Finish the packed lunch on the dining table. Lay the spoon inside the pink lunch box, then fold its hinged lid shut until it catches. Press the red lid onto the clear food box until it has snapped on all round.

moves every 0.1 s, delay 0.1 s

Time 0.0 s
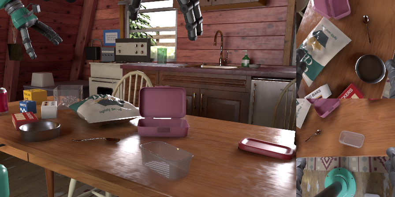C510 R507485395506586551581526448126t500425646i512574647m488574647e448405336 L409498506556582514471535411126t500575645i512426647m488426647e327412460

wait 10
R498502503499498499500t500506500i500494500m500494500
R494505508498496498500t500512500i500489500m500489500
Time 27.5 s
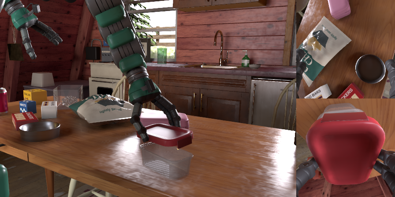C510 R509553431538586466579489560086t500449646i512553647m488552647e458439432 L409498506556582514471535411126t500575645i512426647m488426647e327412460

R497507498t500524498i500482499m500479499
R498511498501499501500
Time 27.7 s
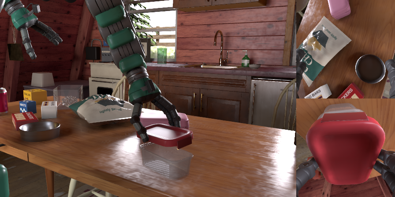C510 R508553431538586466579489560086t500449646i512553647m488552647e458439432 L409498506556582514471535411126t500575645i512426647m488426647e327412460

R499513499
R500513500
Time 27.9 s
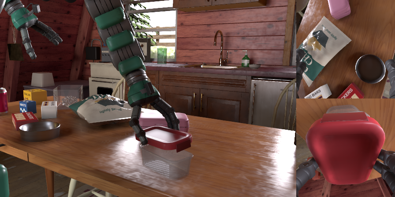C510 R508555431537587467579489561086t500449646i512553647m488552647e458440432 L409498506556582514471535411126t500575645i512426647m488426647e327412460

R500512500
R500509500
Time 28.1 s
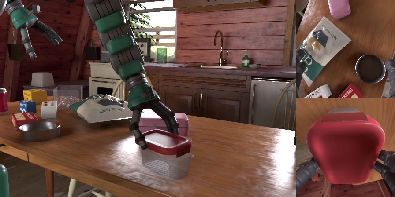C510 R508558431537587467579489561086t500449646i512553647m488552647e459442434 L409498506556582514471535411126t500575645i512426647m488426647e327412460

R501507500
R503503500
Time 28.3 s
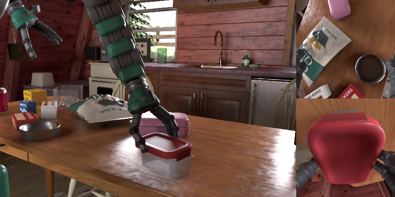C510 R508560431537587467579489561086t500449646i512553647m488552647e459444435 L409498506556582514471535411126t500575645i512426647m488426647e327412460

R505501499
R506500499
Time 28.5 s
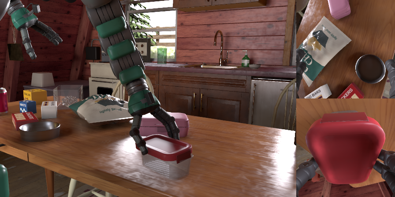C510 R508561431537587467579489561086t500449646i512553647m488552647e460444435 L409498506556582514471535411126t500575645i512426647m488426647e327412460

R506501499499500501500
R506502500499499504500
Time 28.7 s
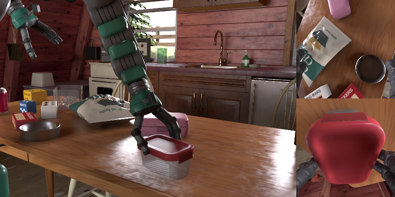C510 R510561430537587467579489561086t500449646i512553647m488552647e461445435 L409498506556582514471535411126t500575645i512426647m488426647e327412460

R505504500499499507500
R505505501499500508500
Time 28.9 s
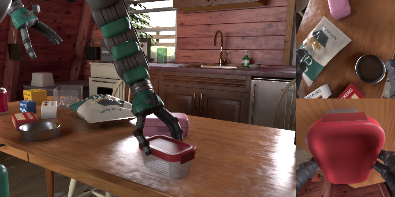C510 R511562430535588467579492561086t500449646i512553647m488552647e463445434 L409498506556582514471535411126t500575645i512426647m488426647e327412460

R504505501499500507500
R502505500499500504500
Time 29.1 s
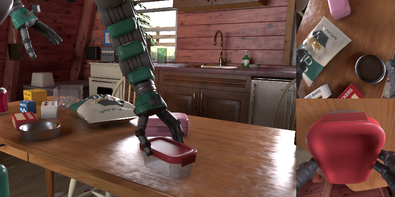C510 R511563430530589466579497561086t500449646i512553647m488552647e469445432 L409498506556582514471535411126t500575645i512426647m488426647e327412460

R500506499
R500507500
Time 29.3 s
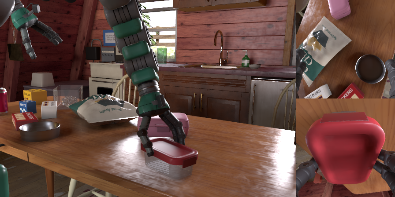C510 R512564430527590466579500561086t500449646i512553647m488552647e472446431 L409498506556582514471535411126t500575645i512426647m488426647e327412460

R499509500
R499510499
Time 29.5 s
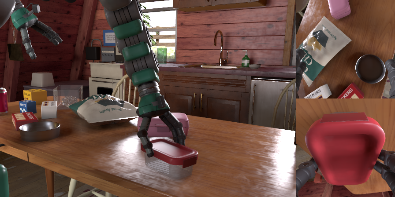C510 R512564430527590465579500561086t500449646i512552646m488552647e472446432 L409498506556582514471535411126t500575645i512426647m488426647e327412460

R499510499i500481500m500481500
hold
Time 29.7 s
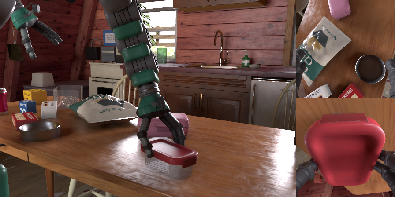C510 R512565431527590465579500561086t500449646i512552646m488552647e472447432 L409498506556582514471535411126t500575645i512426647m488426647e327412460

hold
hold
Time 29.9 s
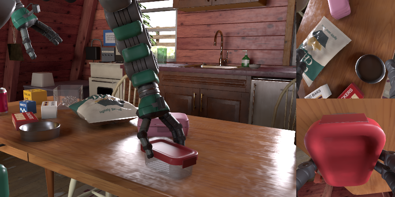C510 R512565431527590466579500561086t500449646i512552646m488552647e472447432 L409498506556582514471535411126t500575645i512426647m488426647e327412460

R500505499
R500501499
R499497499e504498494
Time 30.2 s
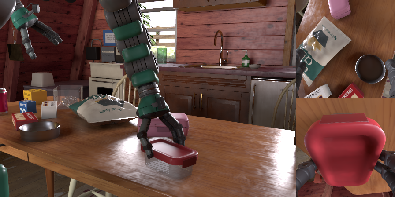C510 R512565431527590466579500561086t500449646i512552646m488552647e472447432 L409498506556582514471535411126t500575645i512426647m488426647e327412460

R499495499e503496494
R500496500e501497496
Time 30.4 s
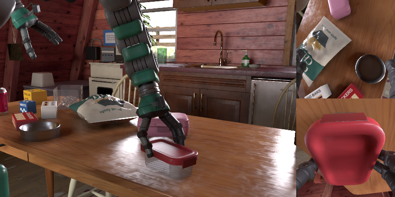C510 R512564430527590465579500561086t500449646i512552646m488552647e473446431 L409498506556582514471535411126t500575645i512426647m488426647e327412460

R501498500e499498499
Re500499500
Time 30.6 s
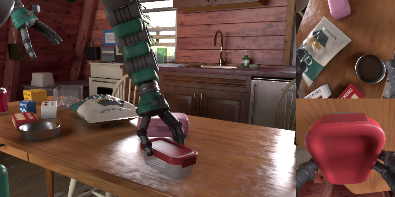C510 R512563430527590466579500561086t500449646i512552646m488552647e473446430 L409498506556582514471535411126t500575645i512426647m488426647e327412460

hold
hold
R500502500
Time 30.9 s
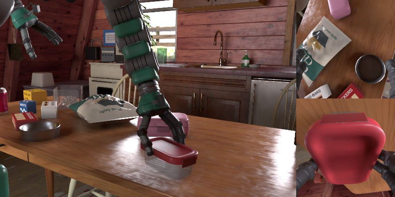C510 R512563430527590466579500561086t500449646i512552646m488552647e473446430 L409498506556582514471535411126t500575645i512426647m488426647e327412460

R500504500t500518499i500485500m500485500
R500504500t500506500i500495500m500495500
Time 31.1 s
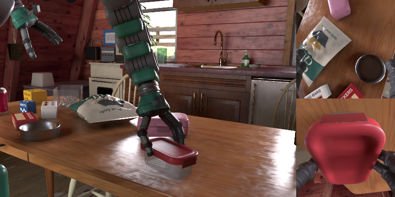C510 R512564430527590466579500561086t500449646i512552646m488552647e473446430 L409498506556582514471535411126t500575645i512426647m488426647e327412460

Rt500499500i500501500m500501500
Rt500499500
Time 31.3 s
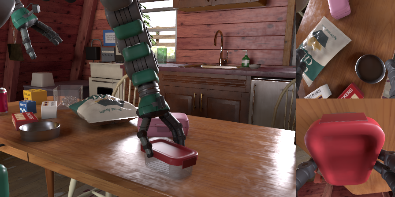C510 R512564430527590466579500561088t500447646i512553646m488553647e473446431 L409498506556582514471535411126t500575645i512426647m488426647e327412460

Rt500499500i500502500m500502500
Rt500498500i500502500m500502500
Rt500496500i500505500m500505500
Ri500504500m500504500
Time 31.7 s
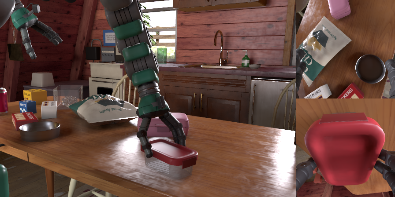C510 R512564430527590466579500561092t500445646i512555646m488555647e473446431 L409498506556582514471535411126t500575645i512426647m488426647e327412460

Rt500497500i500502500m500501500
hold
R500499500t500497500i500501500m500501500
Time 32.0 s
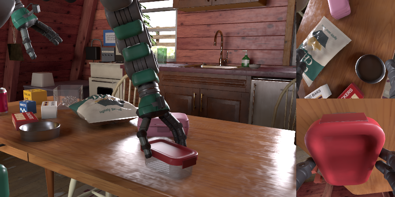C510 R512564430527590466579500561098t500442646i512558646m488557647e473446431 L409498506556582514471535411126t500575645i512426647m488426647e327412460

R500494500t500494500i500505500m500506500
R499488500t500494500
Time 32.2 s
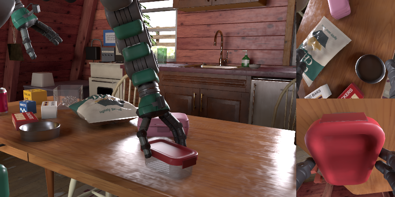C510 R512564430527590465579500561100t500441646i512558646m488557647e473446431 L409498506556582514471535411126t500575645i512426647m488426647e327412460

R499478500
R498469498502500501500
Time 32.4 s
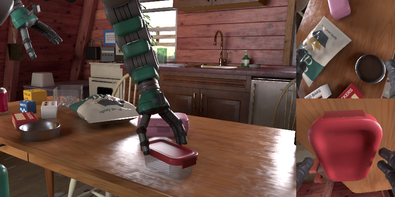C510 R512561430527590466579500561108t500437646i512562646m488562647e472445430 L409498506556582514471535411126t500575645i512426647m488426647e327412460

R493463494507499501500
R488461490512498502500
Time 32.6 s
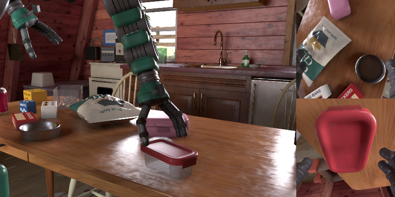C510 R511554430526591468579499561109t500436646i512562646m488563647e471440426 L409498506556582514470535411126t500575645i512426647m488426647e327412460

R487462488514498502500
R488466489514499502500
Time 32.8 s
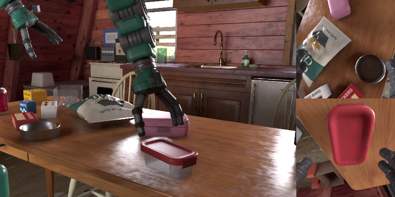C510 R508546428526594477578494563110t500436646i512562646m488563647e468432416 L409498506556582514470535411126t500575645i512426647m488426647e327412460

R491475492511499502500
R495484495507499501500
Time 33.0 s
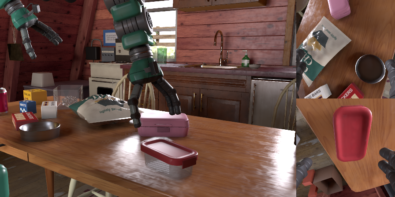C510 R506540426526596487577488562110t500436646i512562646m488563647e466425404 L409498506556582514470535411126t500575645i512426647m488426647e327412460

R498493498
hold
